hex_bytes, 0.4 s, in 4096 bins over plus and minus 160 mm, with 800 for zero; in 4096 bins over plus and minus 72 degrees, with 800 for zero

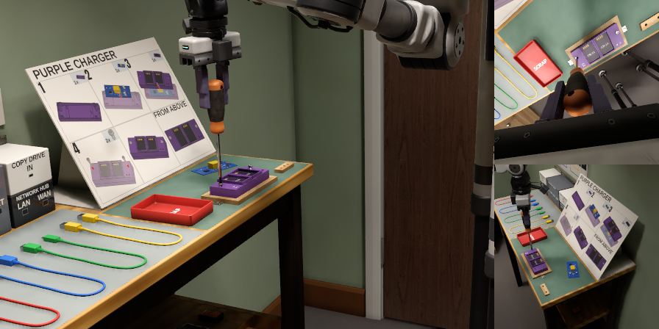R -78 322 1508, 1 100 0, 75 -1 67, 33. Camera 518, -1 29 96, 100 5 0

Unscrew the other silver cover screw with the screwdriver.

7EB7DB8047F1802280C85
